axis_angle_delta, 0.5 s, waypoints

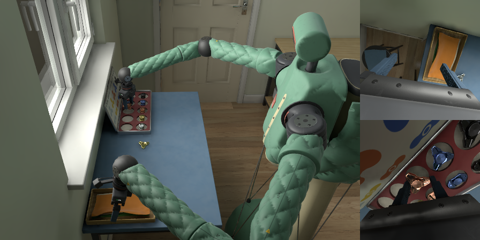R 938 -355 59, 0 -1 -100, -31 -95 1, 51. L 748 475 212, 26 5 -97, 20 -98 0, 110. Base. Camera 427 1175 1217, 10 -77 -63, -99 -14 2

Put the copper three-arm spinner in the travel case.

right position: -0.1 0.1 -0.9; rotation: 0.68 0.16 -0.72 0.7; gripper: 4.1
left position: 0.0 0.0 0.0
